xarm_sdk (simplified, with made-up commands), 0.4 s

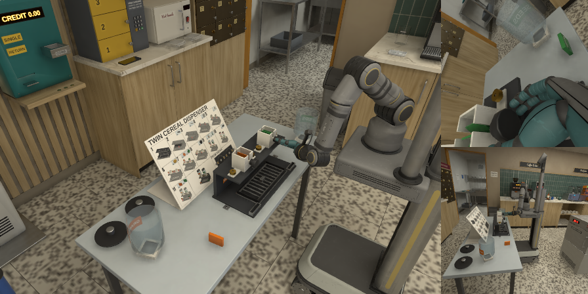R 405 185 174, 100 3 -1, 2 -83 -56, 53, tips 13 6 105, 18 72 106, 3 71 105. Base. Camera -25 1184 887, 48 -66 -57, -81 -59 -1
arm.set_servo_cartesian([404.6, 185.0, 173.9, -90.7, -56.2, -87.7])
arm.set_gripper_position(558)
arm.move_thumb(13.5, 6.2, 104.7)
arm.move_index(17.8, 72.2, 105.8)
arm.move_middle(3.1, 71.3, 105.4)
base.move(0.0, 0.0, 0.0)

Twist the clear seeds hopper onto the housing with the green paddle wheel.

arm.set_servo_cartesian([369.8, 185.0, 177.9, -90.7, -56.2, -87.7])
arm.set_gripper_position(548)
arm.move_thumb(13.3, 6.4, 104.7)
arm.move_index(17.9, 71.9, 105.8)
arm.move_middle(3.1, 71.5, 105.5)
base.move(-0.1, 0.0, 0.0)
